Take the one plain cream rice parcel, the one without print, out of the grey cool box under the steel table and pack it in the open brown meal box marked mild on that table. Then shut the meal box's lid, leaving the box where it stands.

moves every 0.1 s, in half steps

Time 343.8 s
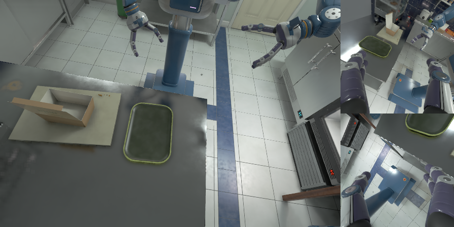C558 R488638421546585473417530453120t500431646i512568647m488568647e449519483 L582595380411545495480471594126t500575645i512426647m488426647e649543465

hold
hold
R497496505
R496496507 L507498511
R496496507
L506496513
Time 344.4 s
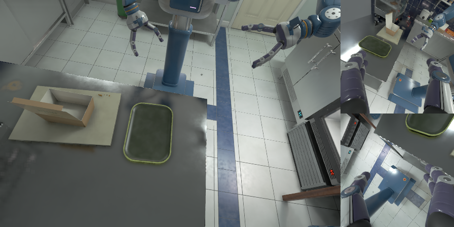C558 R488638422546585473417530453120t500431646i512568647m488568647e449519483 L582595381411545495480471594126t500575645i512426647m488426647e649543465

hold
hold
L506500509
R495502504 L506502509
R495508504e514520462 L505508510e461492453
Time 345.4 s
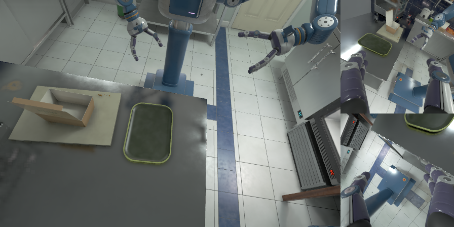C558 R488646422546585473417530453120t500431646i512568647m488568647e448526483 L582603381411545495480471594126t500575645i512426647m488426647e649550465

R497546505e515554455 L504548509e462528454
R498552503e516556451 L504552509e463530452
R496548502e516556454 L506548509e462530454
R496544502e516552458 L506544509e462528454
R498540503e517550461 L505540510e463526457
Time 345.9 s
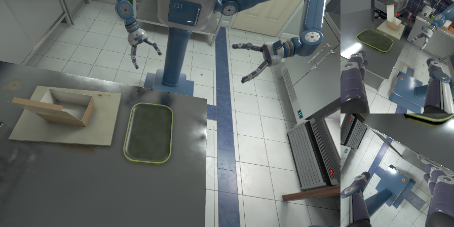C558 R488659421546585473417530453120t500431646i512568647m488568647e448538481 L582616381411545495480471594126t500575645i512426647m488426647e649562464

R499540506e518550462 L505540510e463526457
R497536505e518548466 L505536510e462526458
R498538503e516550465 L506538509e462526458
R498542503e516552463 L506540509e463528457
R498542503e517552464 L505540508e463528457
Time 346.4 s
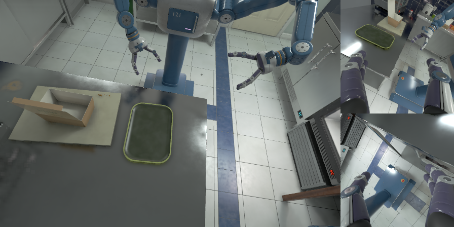C558 R488670422546585473417530453120t500431646i512568647m488568647e448549481 L582627381411545495480471594126t500575645i512426647m488426647e649573464

R498542503e516552463 L504542509e465528458
R498538503e516550463 L504540509e465528458
R497538505e514550464 L505538510e465526458
R498540503e514550464 L506538509e465528458
R498538503e516550465 L505538508e464528459
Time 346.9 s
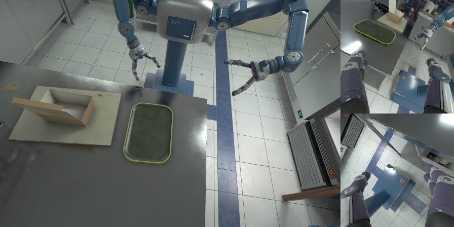C558 R488680422546585473417530453120t500431646i512568647m488568647e448560481 L582637381411545495480471594126t500575645i512426647m488426647e649584464

R498542503e516552463 L505544508e465530458
R498542503e516552463 L505542508e466530459
R498542503e514552464 L505540508e465530460
R498538503e515550467 L504538509e465528460
R498538503e513550466 L504538509e465528460
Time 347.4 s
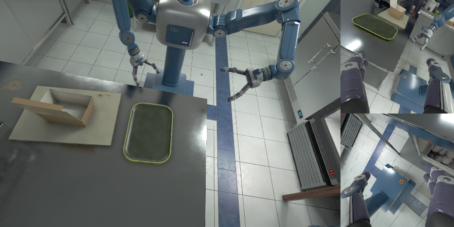C558 R488692422546585473417530453120t500431646i512568647m488568647e449572481 L582649381411545495480471594126t500575645i512426647m488426647e648595464

R498540503e513552466 L505540508e465530460
R498544503e513554466 L505544508e466532459
R498544503e513554463 L505546508e468534460
R498542503e514552464 L505542508e468532460
R498538503e514550469 L505538508e467530462
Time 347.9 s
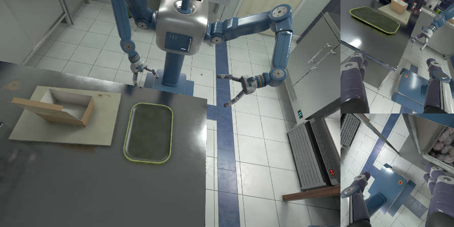C558 R488704421546585473417530453120t500431646i512568647m488568647e449583481 L582660381411545495480471594126t500575645i512426647m488426647e648606463

R498540503e512552468 L504540509e467530462
R498542503e512552465 L504542509e469532463
R498540503e512550468 L503538507e469530463
R498542503e513552466 L503542507500500500500e469532463
R498540503e513550466 L505542508e469532463
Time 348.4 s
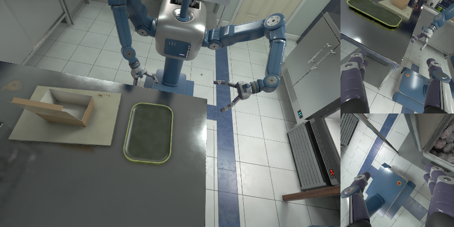C558 R488715422546585473417530453120t500431646i512568647m488568647e449594481 L582672381411545495480471594126t500575645i512426647m488426647e648617463

R498540503e512550468 L505540508e471532464
R498540503e512550468 L505540508e471532464
R498538503e513550471 L503538507e470530465
R498540503e512550468 L503540507e470532465
R498540503e512550468 L503540507e470532465
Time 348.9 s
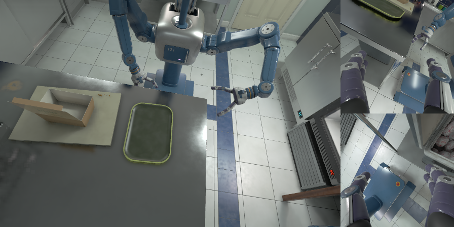C558 R488726422546585473417530453120t500431646i512568647m488568647e449605481 L582683381411545495480471594126t500575645i512426647m488426647e648628463

R498542503e512550468 L503540507e472532465
R498540503e512552468 L503540507e471534466
R498536503e512548472 L503536507e471532466
R498532503e513546478 L503532507e470530468
R499524502e513542478 L503524507e472526469
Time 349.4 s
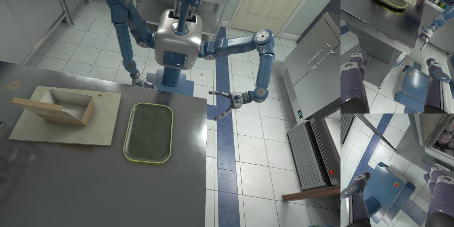C558 R488736422546585473417530453120t500431646i512568647m488568647e449616482 L582692381411545495480471594126t500575645i512426647m488426647e647638463

R499518502e513532475 L503518507e472516469
R498510503e510522471 L503510507e473506467
R498504503 L503504507
hold
hold
